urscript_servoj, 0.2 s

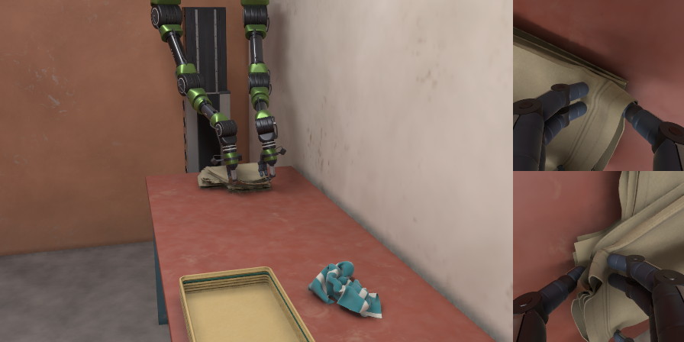R joints -18 31 39 0 -52 -155, 570 -26 861, -39 17 -91, -91 5 40, 20, tips 0 -20 146, 12 17 146, -12 17 146. L joints -12 29 43 -12 -58 -153, 577 124 865, -39 0 -92, 90 19 -39, 25, tips 0 23 146, 12 -19 147, -12 -19 146. Torso joints 807. Base. Camera 2726 -570 1539, -92 28 -28, 29 96 0
servoj([-0.3064, 0.5440, 0.6723, -0.0005, -0.9055, -2.6996]) # right
rq_move(215) # right
set_thumb([0.000, -0.020, 0.146]) # right
set_index([0.012, 0.017, 0.146]) # right
set_middle([-0.012, 0.017, 0.146]) # right
servoj([-0.2127, 0.5060, 0.7552, -0.2163, -1.0163, -2.6726]) # left
rq_move(204) # left
set_thumb([0.000, 0.023, 0.146]) # left
set_index([0.012, -0.019, 0.147]) # left
set_middle([-0.012, -0.019, 0.146]) # left
set_torso([0.807])
set_base([0.000, 0.000, 0.0000])

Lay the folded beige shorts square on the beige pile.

servoj([-0.3084, 0.5351, 0.6937, -0.0139, -0.8936, -2.6933]) # right
rq_move(201) # right
set_thumb([0.000, -0.024, 0.145]) # right
set_index([0.012, 0.022, 0.146]) # right
set_middle([-0.012, 0.022, 0.146]) # right
servoj([-0.2135, 0.4999, 0.7696, -0.2224, -1.0041, -2.6669]) # left
rq_move(185) # left
set_thumb([0.000, 0.028, 0.146]) # left
set_index([0.012, -0.024, 0.147]) # left
set_middle([-0.012, -0.023, 0.147]) # left
set_base([0.000, 0.000, 0.0001])
